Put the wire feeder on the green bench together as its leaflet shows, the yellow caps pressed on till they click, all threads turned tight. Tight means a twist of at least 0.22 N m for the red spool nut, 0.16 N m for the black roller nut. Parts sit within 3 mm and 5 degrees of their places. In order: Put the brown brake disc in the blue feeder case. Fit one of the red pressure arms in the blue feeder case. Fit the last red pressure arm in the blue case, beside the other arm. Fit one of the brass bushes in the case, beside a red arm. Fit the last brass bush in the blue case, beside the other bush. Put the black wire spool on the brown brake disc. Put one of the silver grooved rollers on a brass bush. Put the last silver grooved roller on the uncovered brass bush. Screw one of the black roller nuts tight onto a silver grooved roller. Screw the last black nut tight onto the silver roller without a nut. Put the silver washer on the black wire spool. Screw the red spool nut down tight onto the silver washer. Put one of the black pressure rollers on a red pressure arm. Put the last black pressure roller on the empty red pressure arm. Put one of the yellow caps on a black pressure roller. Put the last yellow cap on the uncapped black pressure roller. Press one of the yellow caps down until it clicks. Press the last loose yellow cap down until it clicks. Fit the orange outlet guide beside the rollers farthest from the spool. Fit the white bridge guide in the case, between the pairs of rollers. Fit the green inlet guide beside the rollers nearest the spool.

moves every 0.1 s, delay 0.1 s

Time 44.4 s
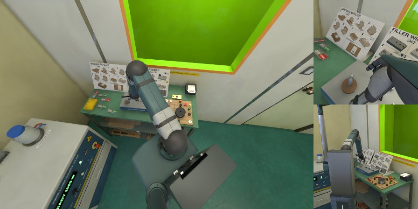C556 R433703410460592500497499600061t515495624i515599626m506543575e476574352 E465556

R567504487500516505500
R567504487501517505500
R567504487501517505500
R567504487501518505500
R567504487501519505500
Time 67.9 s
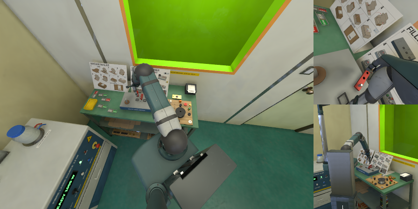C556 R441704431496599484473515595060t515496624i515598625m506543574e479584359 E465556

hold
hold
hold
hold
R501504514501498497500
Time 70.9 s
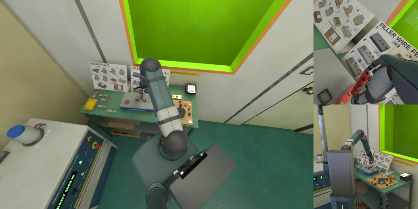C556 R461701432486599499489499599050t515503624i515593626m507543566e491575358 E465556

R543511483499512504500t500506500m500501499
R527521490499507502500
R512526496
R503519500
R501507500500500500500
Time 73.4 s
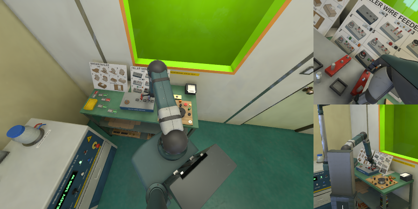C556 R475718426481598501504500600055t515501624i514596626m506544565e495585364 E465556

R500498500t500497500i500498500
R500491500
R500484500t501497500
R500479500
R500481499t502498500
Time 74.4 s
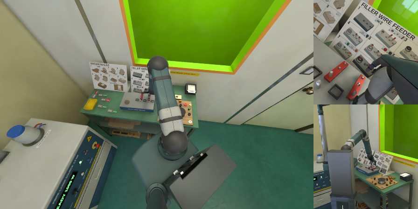C556 R475709426481598501504500600058t516496624i514595626m506543568e496578361 E465556

R503489495t500513500i501490500
R507482489501498498500i500490500
R518489474501496495500t499510500i500490500
R527503460502494492500t499511500i500489500
R532512452502493491500t499511500i500489500
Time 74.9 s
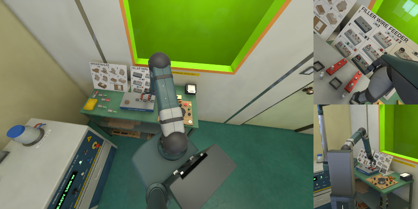C556 R480705418485599501500499600037t515511624i515582626m506543574e498572358 E465556

R532513451502493491500t500509500i500490500
R533513451501493491500t500507500
R533513451501494490500t501507499i501489498m500500499
R534514451501494490500t500502500i500499500m500501500
R533514451501495490500
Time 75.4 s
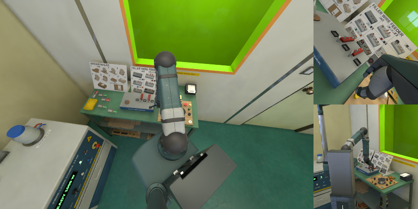C556 R497711393501600504487496599016t515524624i516567625m507543574e504571359 E465556

R533513452500496491500t500499500m500500501
R534513451500497491500
R534513451500498490500
R533513453500499490500
R529512459500500492500
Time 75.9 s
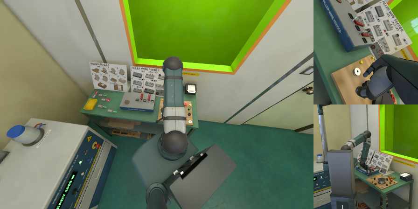C556 R514718368517598505481498598018t515523624i515570626m507543575e514580364 E465556

R521508471499500494500
R511504486
R504501497500500499500
hold
hold
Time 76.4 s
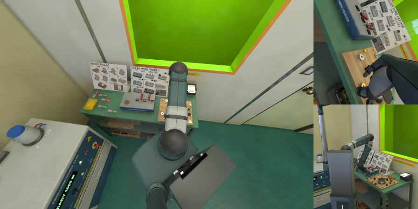C556 R521720358524597505481500598018t515523624i515570626m507543575e523589367 E465556

R500500500
hold
R505502503500502500500
R514506510500504500500
R521511514499506499500
R523514515499506499500
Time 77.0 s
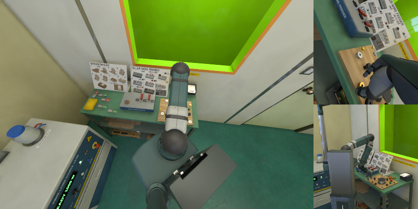C556 R525722361525597504485500599018t515523624i515570626m507543575e525589367 E465556

R518516512500505499500
R509518506
R502515501
hold
hold
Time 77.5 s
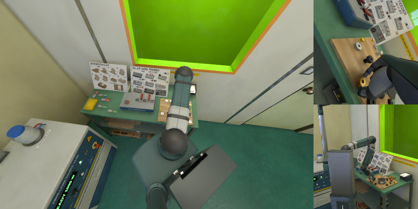C556 R531730364526597503490500599018t515523624i515570626m507543575e531596367 E465556

hold
Rt500504500i500494499
Ri500494500
Rt500504501i500494500
Rt500504501i500494500
Rt500504500i501492499
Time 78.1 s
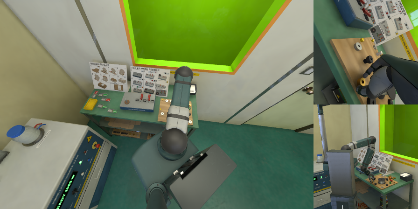C556 R531729365526597503490499599014t515527625i515568626m507543575e531596367 E465556

Rt500506499i501491499
R501502499t500506499i501491499
Rt500501499i501492499
Ri501491499
Rt500503499i501493498
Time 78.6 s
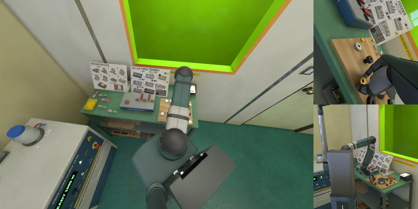C556 R531729365526597503490499599009t515530624i515565627m507543575e531596367 E465556

Rt501508498i502490497m500500497
hold
R500499498m500500497
R500488498t500506499m500500497
R497475502499499500500m500500497
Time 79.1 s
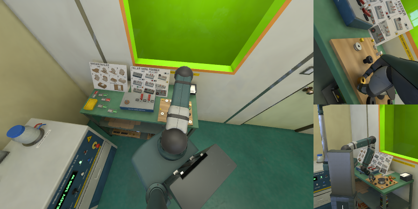C556 R531729364526597503490500599007t515531624i515563626m507543572e531596367 E465556

R483469511499493500500m500500497
R466471521500487500500t501506498i500493498m500500497
R452476528500483500500t501505499i500495499m500500497
R445481532500482500500
R442483534500483501500t502507499
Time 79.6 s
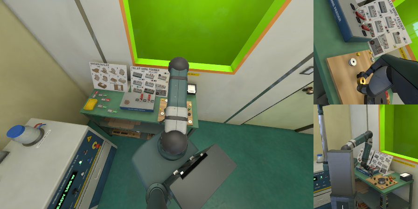C556 R517715373525596507471500596008t515530624i515562626m507544567e514576362 E465556

R442483535500484501500i501494498
R441482535500485500500t501508498i501493498m500501500
R441482534500486500500i501492498m500501499
R440482534500487501500
R440483534500488501500
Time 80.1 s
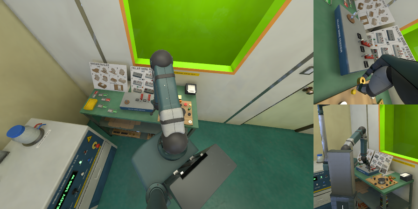C556 R488707392522597513447501585008t516531624i515562626m507544566e495566354 E465556

R441483534500489501500m500500499
R441484534500490501500
R443487533501491501500
R448494529501493501500
R466511519500495501500
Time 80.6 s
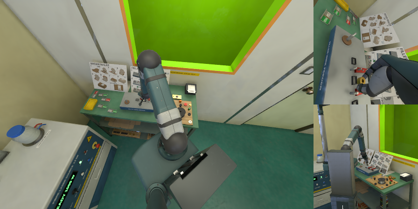C556 R462700408520597517434501575008t516530624i515562626m507545565e486566351 E465556

R484525507500498500500
R496522500
hold
R500501499t501505499i501495499
Rm500500502
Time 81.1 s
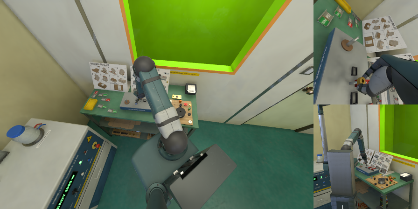C556 R453706413519597518430500572008t516530624i515562626m507545565e481574354 E465556

R500501500
R501505500m500499502
R501509500
R501515500
R500520500
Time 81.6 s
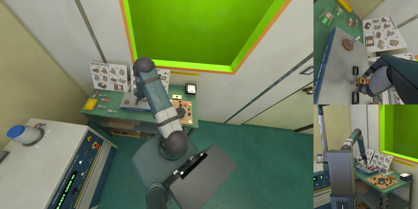C556 R453708413519597518431500572008t516530625i516563626m507544567e480575355 E465556

R500522500
R500520500
R500512499
R500504500
hold
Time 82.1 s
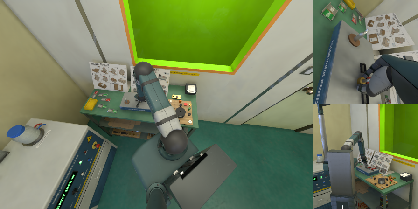C556 R453717413519597518431500572007t516531625i516562626m507544567e479583358 E465556

hold
Rt500502499i500497499
Rt500501500i500500501
Rt500498500i500502500
Rt500496500i500504500
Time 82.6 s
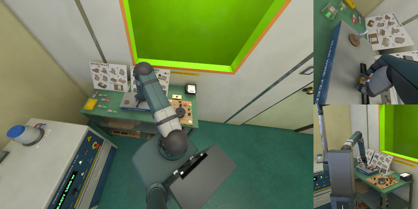C556 R453717413519597518431500572008t516530624i515563626m507544567e479583358 E465556

Rt500494500i500507499m500500502
Rt500497500i500506499m500501503
Rm499501504
Rt500501500i500502499m499501503
R500492500i500499500
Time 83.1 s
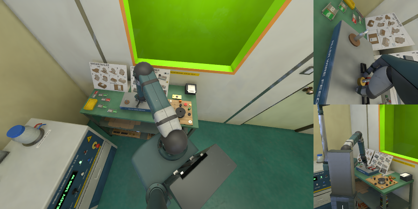C556 R453718413519597518431500572017t516525625i515569625m506544570e479583358 E465556

R500477500m500500502
R501460500i500498500
R504449500500501500500
R516452499500503500500m500500501
R535467497500507500500
